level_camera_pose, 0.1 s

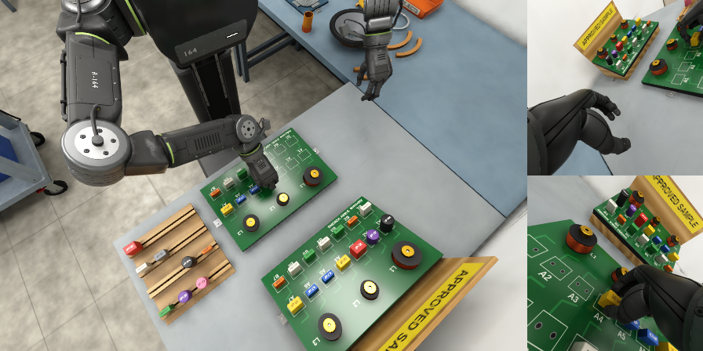R 0 676 242, 0 100 0, 61 0 -80, 12, tips 12 27 104, 19 51 105, 5 51 105, -8 36 47, -18 35 43. L 272 550 466, -1 100 0, -25 0 97, 39, tips 12 -14 105, 20 -65 106, 5 -65 105, -8 -33 56, -18 -32 50. Base. Camera 702, -2 94 35, 100 2 0
R500669311500600500561500420012t500500500i500500500m500500500r500500500l500500500 L568637366499600500475500597039t500500500i500500500m500500500r500500500l500500500 B500500500

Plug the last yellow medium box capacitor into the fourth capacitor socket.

R500670311500600500561500420000t502522491i499488495m500488495 Lm500499500
